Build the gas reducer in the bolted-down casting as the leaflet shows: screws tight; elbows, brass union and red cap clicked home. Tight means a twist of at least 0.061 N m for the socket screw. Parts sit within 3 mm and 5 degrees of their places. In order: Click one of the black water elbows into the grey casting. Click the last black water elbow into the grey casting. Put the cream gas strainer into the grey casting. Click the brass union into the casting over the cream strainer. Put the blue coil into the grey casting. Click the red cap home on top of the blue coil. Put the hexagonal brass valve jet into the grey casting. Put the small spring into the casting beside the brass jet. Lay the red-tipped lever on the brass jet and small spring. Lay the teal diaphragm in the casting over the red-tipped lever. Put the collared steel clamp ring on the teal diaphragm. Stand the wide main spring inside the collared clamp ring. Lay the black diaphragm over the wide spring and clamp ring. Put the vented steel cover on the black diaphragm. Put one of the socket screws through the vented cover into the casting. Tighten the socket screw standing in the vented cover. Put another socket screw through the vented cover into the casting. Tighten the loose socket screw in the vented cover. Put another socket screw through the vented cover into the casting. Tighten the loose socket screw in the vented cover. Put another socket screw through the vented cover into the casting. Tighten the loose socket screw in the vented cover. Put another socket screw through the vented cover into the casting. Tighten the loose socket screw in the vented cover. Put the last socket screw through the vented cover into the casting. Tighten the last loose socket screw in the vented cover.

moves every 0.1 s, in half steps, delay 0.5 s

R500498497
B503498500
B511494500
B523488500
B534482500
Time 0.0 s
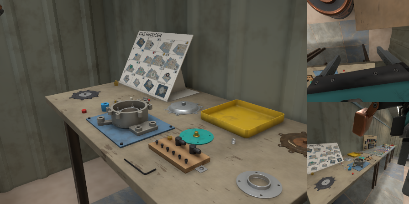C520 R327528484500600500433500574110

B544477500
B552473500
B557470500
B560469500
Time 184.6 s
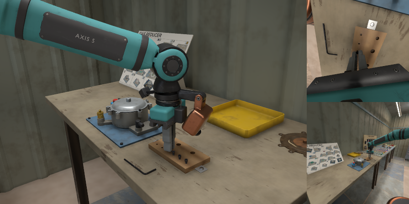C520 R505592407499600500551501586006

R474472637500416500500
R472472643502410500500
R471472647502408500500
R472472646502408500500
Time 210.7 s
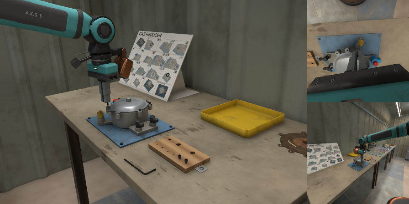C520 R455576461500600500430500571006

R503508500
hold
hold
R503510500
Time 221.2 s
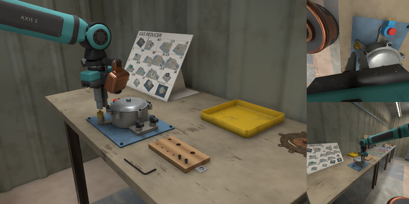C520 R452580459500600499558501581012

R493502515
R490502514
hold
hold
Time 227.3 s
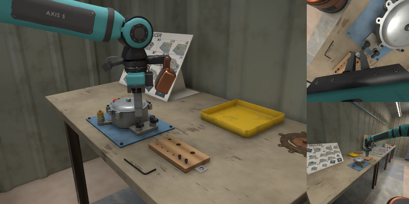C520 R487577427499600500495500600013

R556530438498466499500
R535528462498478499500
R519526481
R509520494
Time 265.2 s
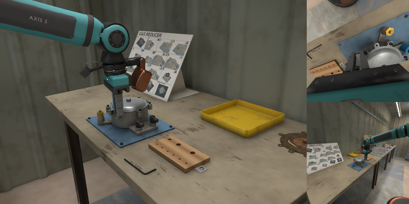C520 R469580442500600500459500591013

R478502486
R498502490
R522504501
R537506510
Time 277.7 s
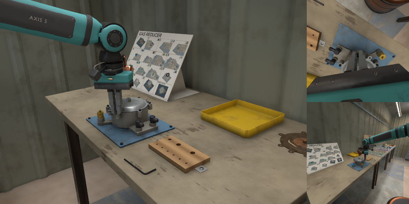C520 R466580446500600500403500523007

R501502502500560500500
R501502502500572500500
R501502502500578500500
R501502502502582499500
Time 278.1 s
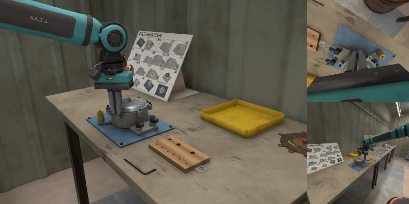C520 R466580446500600500403500525007

R501504502502582499500
R501504501499576499500
R501504501499568499500
R503502502498548499500
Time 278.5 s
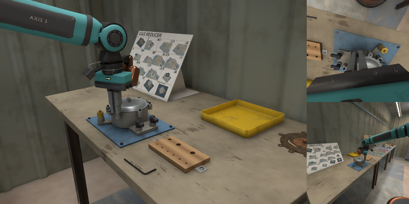C520 R465580446499600500415500553007

hold
R504504500500512500497
hold
hold
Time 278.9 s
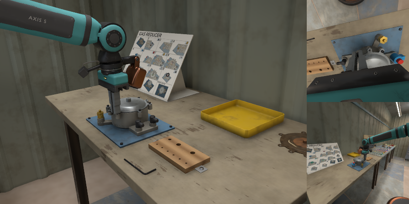C520 R465580447500600500444500583007

hold
hold
hold
R504504500500500500507
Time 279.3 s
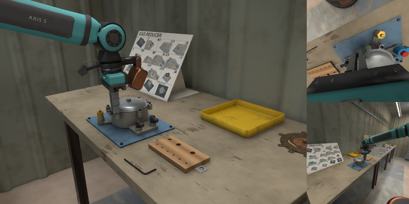C520 R465580447500600500458500591006

hold
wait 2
R497502497
R488502492
R485502484
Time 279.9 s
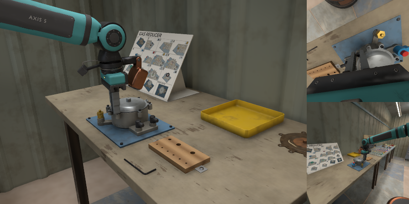C520 R465580447500600500459500591013

R492504474
R507504470
R522504471
R524504480
R512504492
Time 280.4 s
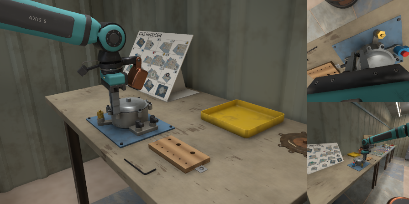C520 R464580447500600500459500591013

R505504498
R507502499
R520502500
R534504507
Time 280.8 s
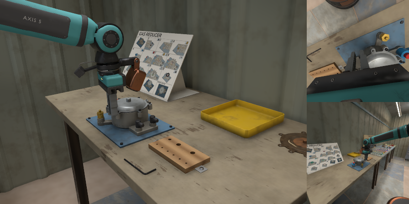C520 R464580443500600500459500591013

R537504515
R528506520
R510502516
R489502504
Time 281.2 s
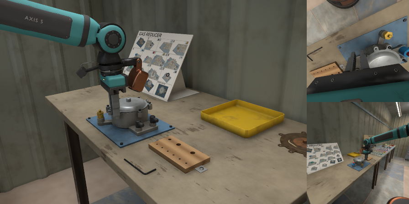C520 R465580441500600500459500591013

R482504496
hold
hold
hold
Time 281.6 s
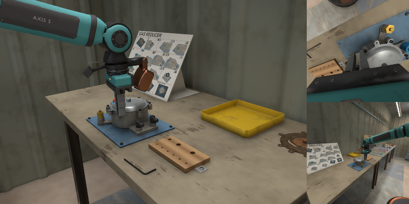C520 R470580443500600500459500591013

hold
R490502493
R482502485499496502500
R476502489499484502500
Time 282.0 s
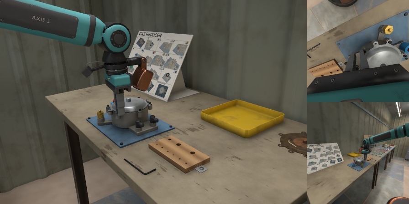C520 R469580443500600500459500591012

R477504498500468500500
R485506508500446500500
R491504513502428501500
R499502513502416501500
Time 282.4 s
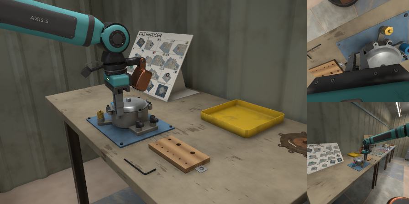C520 R468580443500600500459500591013

R506502512502412501500
R511502511500414500500
R516504510500420500500
R514504510500436500500
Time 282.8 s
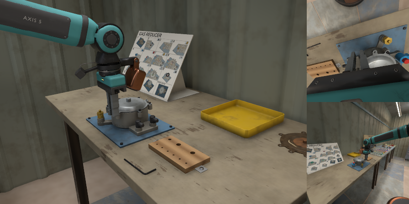C520 R464580442500600500443501582013

R511504510500454500500
R508504510500472500500
R506504506500486500495
hold
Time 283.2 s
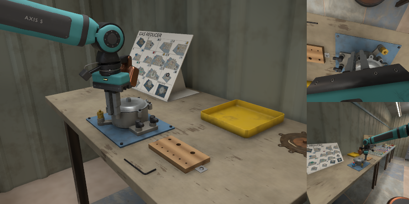C520 R464580444500600500415500553013

R504504501500500500497
hold
R504504501500504500497
R502504501500512500500
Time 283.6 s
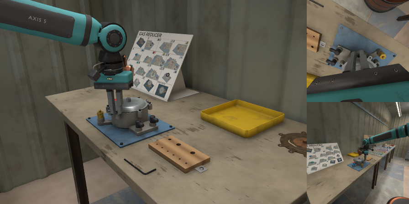C520 R466580446500600500403500524013

R502504501500526500500
R502504501500544500500
R501504502500560500500
R501504502500572500500
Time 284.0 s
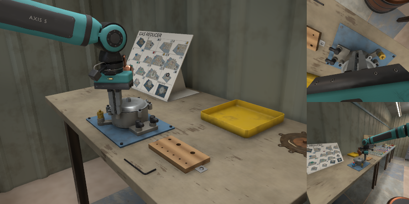C520 R466580446500600500403500523007

R502504504500580500500
R502504504500584500500
R502504503500584500500
R503504503500578500500
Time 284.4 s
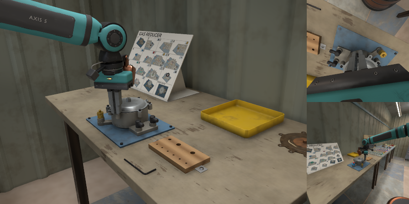C520 R466580446500600500407500536006

R501504501500568500500
R502504501500548500500
hold
hold
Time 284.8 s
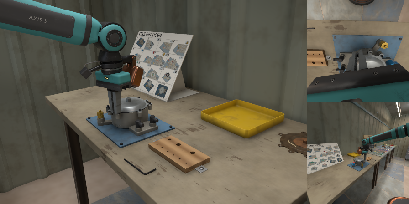C520 R465580446500600500425500566007

hold
hold
hold
R503504499500500500507
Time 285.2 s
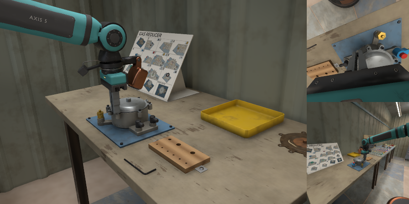C520 R465580447499600500456500590006

hold
hold
hold
R499504497
R490504493
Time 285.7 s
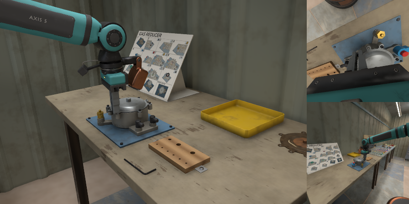C520 R465580447499600500458500591006

R487502485
R492502474
R507504470
R522504471
R523504480
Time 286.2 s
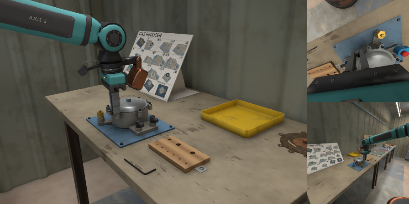C520 R465580447500600500458500591013

R512504492
hold
R507504499
R520504500
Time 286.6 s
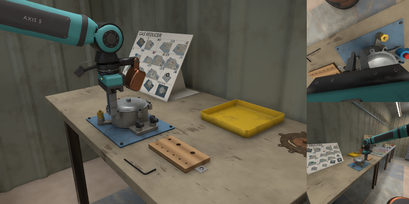C520 R464580443500600500458500591013

R536504508
R537504515
R528504520
R509502515
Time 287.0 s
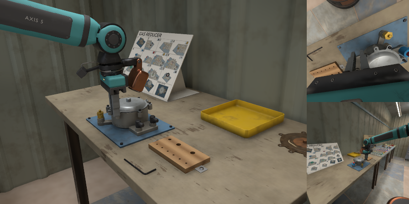C520 R465580441500600500458500591013

R489502504
R484504497
R484504497500500500500
hold
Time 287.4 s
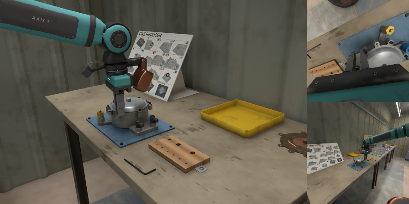C520 R470580443499600500458500591013

hold
hold
hold
R488502492
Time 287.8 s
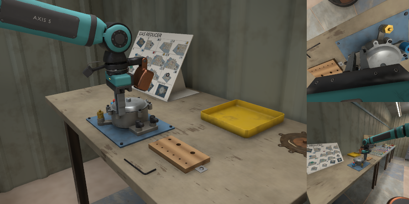C520 R469580443500600500459500591013

R481502485501498503500
R474502488501484503500
R477502498499468502500
R485504508500444500500
R493504514500428500500
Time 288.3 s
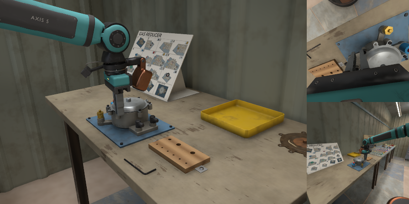C520 R469580443501600500459501591012

R499504513500416500500
R506504512500412500500
R510504510500414500500
R515502509501420502500
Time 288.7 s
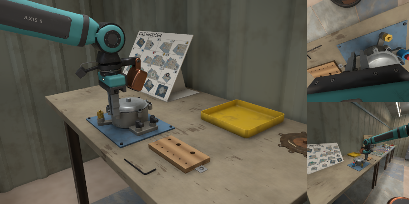C520 R465580442500600500450500587013

R514502510501436502500
R512504512501454502500
R508504510500472500500
R506504506500486500495
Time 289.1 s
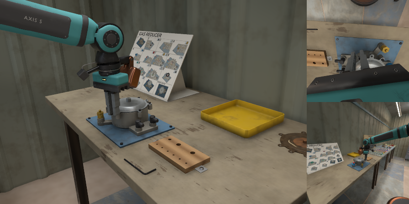C520 R464580444500600500418500558013

hold
hold
R504504501500500500497
hold
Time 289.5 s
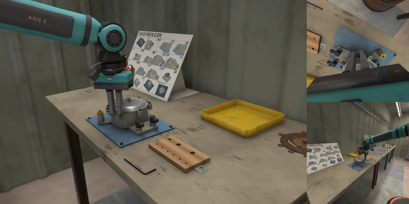C520 R466580445500600500404500527013

hold
R504504501500504500500
R502504501500514500497
R502504501500526500500
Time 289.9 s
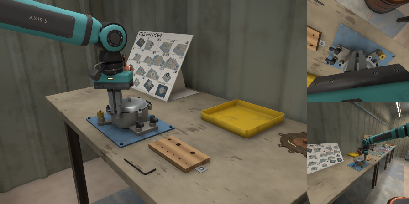C520 R466580446500600500403500523007

R502504501500544500500
R501504502500560500500
R501504502500572500500
R502504504500580500500
R502504504500582500500
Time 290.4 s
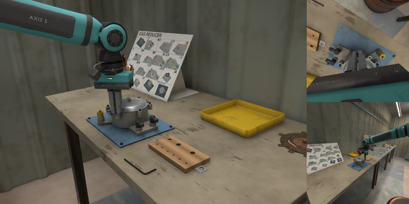C520 R466580446500600500403500526006

R502504503500584500500
R501504502500578500500
R501504501499570499500
R502504501498548499500
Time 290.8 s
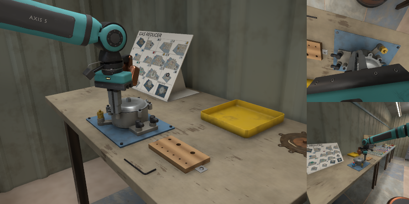C520 R465580446500600500415500552006

R503504499498528499500
R503504499500512500500
hold
hold
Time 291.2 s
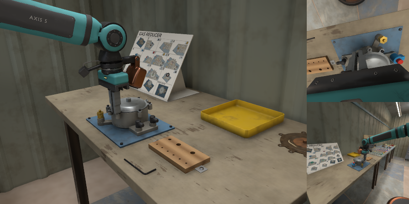C520 R465580447499600500444499583007

hold
R503504499500500500510
R503504499500500500507
hold
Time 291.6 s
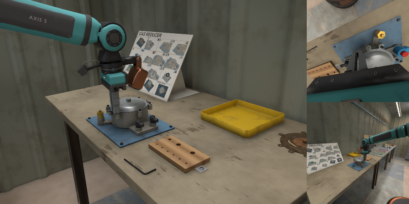C520 R465580447500600500458500591006

hold
R503492499
R503472499
R501444489
R496418476
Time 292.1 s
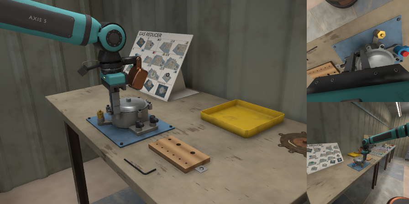C520 R465580447500600500459500591013

R489404462500500500540
R486402454500500500540
R485414456500500500540
R490434465499500502540
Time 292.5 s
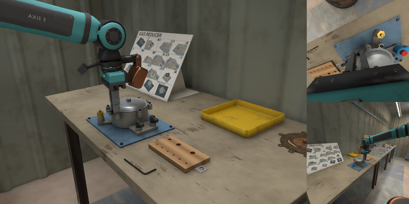C520 R465578447500600500459500591013

R494454475499500502540
R497472483499500502523
R500486491
hold
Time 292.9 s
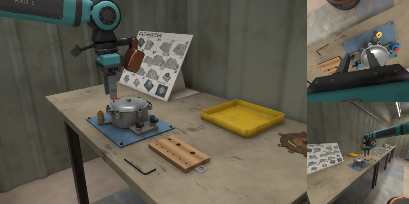C520 R463563441500600500458500591058

hold
R503502499
hold
hold
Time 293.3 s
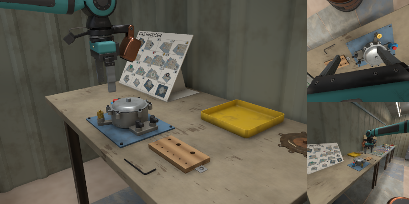C520 R461555437500600500458500591110

hold
hold
hold
hold
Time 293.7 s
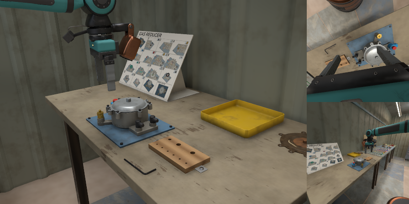C520 R461555437500600500458500591110

hold
hold
hold
hold
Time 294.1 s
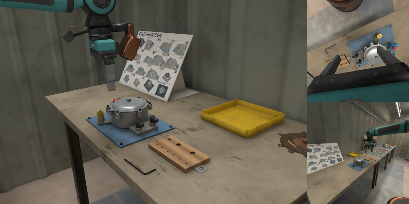C520 R461554437500600500458500591110

done
